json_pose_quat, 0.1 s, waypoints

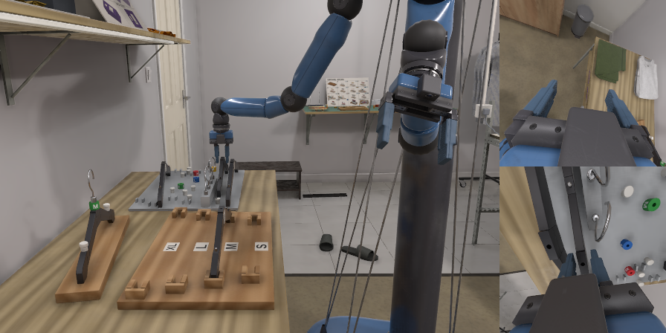R 448 -548 115, 0 0 -100, 96 -28 0, 31. L 335 539 379, 40 50 -77, 91 -31 27, 94. Base. Camera 767 1115 528, -25 -94 -25, -97 26 -2
{"right": {"position": [0.448, -0.548, 0.115], "rotation": [0.001, 0.801, 0.599, -0.001], "gripper": 0.031}, "left": {"position": [0.335, 0.539, 0.379], "rotation": [0.080, -0.739, -0.581, -0.332], "gripper": 0.094}, "base": [0.000, 0.000, 0.000]}

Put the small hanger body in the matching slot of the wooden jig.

{"right": {"position": [0.447, -0.548, 0.114], "rotation": [-0.001, 0.801, 0.599, 0.001], "gripper": 0.000}, "left": {"position": [0.336, 0.538, 0.379]}, "base": [0.001, -0.001, 0.000]}
